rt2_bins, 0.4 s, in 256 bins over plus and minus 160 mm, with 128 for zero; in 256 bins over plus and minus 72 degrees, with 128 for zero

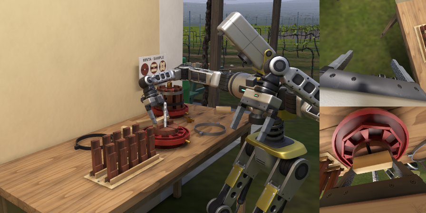R 382 -329 119, -22 41 -88, -88 -47 0, 99. L 429 379 285, 44 0 -90, 0 -100 0, 110. Base. Camera 1029 1068 598, -40 -88 -26, -91 42 -1

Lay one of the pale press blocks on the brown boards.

0 128 128 127 128 127 128 2 128 128 128 128 128 128 0 128 128 128
